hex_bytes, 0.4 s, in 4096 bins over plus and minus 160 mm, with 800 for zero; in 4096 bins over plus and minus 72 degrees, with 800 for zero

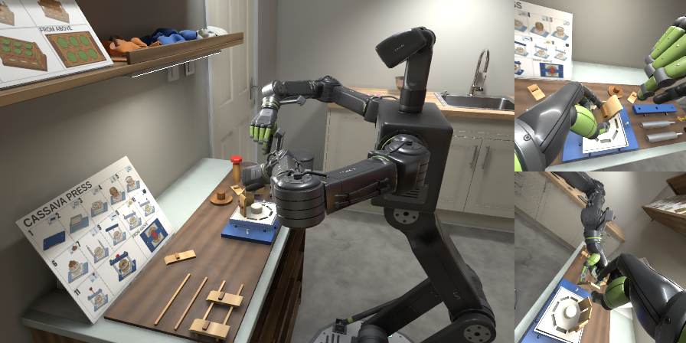R 33 422 1127, -7 96 -26, -26 -27 -93, 12, tips 15 28 124, 15 67 125, 6 43 74, -10 40 66, -21 39 59. L 6 507 1073, 16 67 73, 99 -10 -13, 17, tips 15 -25 124, 15 -69 125, 6 -45 63, -10 -43 56, -22 -42 51. Base. Camera 699, 0 40 91, 100 0 0

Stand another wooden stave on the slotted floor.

800800800800800800DF780080080080080080080080080080080080080080080094B89F8AD7C48838DAFC3800800800800800800800800800800800800800800800800800800
